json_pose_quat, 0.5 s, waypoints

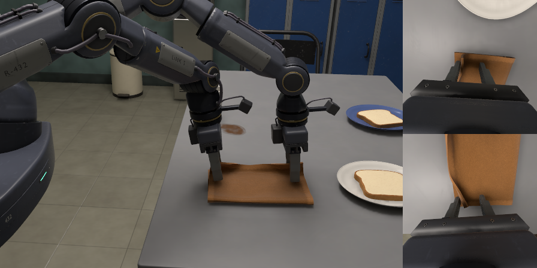R 498 256 28, 20 2 -98, 7 -100 0, 45. L 669 268 28, 10 0 -100, 7 -100 0, 45. Camera 531 -668 532, -7 91 -41, 100 8 1
{"right": {"position": [0.498, 0.256, 0.028], "rotation": [0.005, -0.995, -0.034, -0.099], "gripper": 0.045}, "left": {"position": [0.669, 0.268, 0.028], "rotation": [0.000, -0.998, -0.033, -0.048], "gripper": 0.045}}

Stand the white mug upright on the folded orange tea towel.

{"right": {"position": [0.498, 0.262, 0.043]}, "left": {"position": [0.668, 0.273, 0.043]}}
